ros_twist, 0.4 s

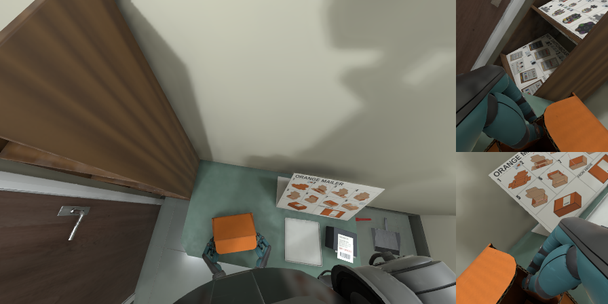R 72 -126 918, 90 27 -33, 29 -96 1, 0, tips 15 41 124, 17 53 124, 7 45 62, -10 43 56. L 95 85 917, 85 -40 -33, -43 -90 1, 0, tips 16 -39 124, 17 -52 125, 6 -45 62, -10 -43 55. Base. Head -12 69. Camera 215 -12 1809, 35 -8 -93, -21 -98 0

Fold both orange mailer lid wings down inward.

right_twist: {linear: {x: 0.000, y: 0.000, z: 0.000}, angular: {x: 0.00, y: 0.00, z: 0.00}}
right_gripper: {position: 0.000}
right_thumb: {thumb_x: -0.010, thumb_y: -0.076, thumb_z: 0.033}
right_index: {index_x: -0.011, index_y: 0.064, index_z: 0.028}
right_middle: {middle_x: 0.000, middle_y: 0.000, middle_z: 0.000}
right_ring: {ring_x: 0.000, ring_y: 0.000, ring_z: 0.000}
left_twist: {linear: {x: 0.000, y: 0.000, z: -0.002}, angular: {x: 0.00, y: 0.00, z: 0.00}}
left_gripper: {position: 0.000}
left_thumb: {thumb_x: -0.008, thumb_y: 0.040, thumb_z: 0.021}
left_index: {index_x: -0.007, index_y: -0.041, index_z: 0.023}
left_middle: {middle_x: 0.000, middle_y: 0.000, middle_z: 0.000}
left_ring: {ring_x: 0.000, ring_y: 0.000, ring_z: 0.000}
cmd_vel: {linear: {x: 0.000, y: 0.000}, angular: {z: 0.000}}
head: {pan: 0.00, tilt: 0.00}
